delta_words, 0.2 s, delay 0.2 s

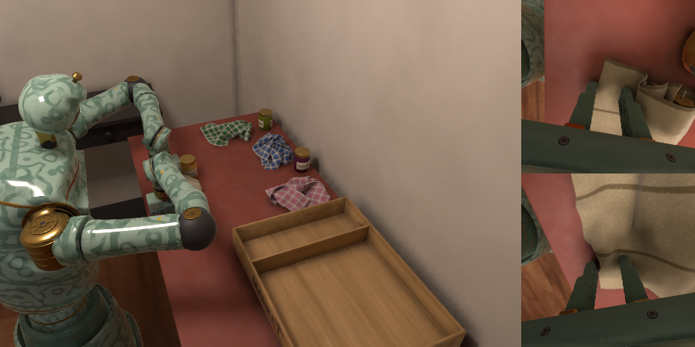R -268 885 928, 1 100 0, 93 -1 36, 28. L -315 888 1094, 1 100 0, 94 0 35, 28. Base. Camera 906, 0 60 80, 100 1 0

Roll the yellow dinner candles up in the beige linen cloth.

R down 9 tipaway 0 L right 2 down 5 tipaway 0 B500500500
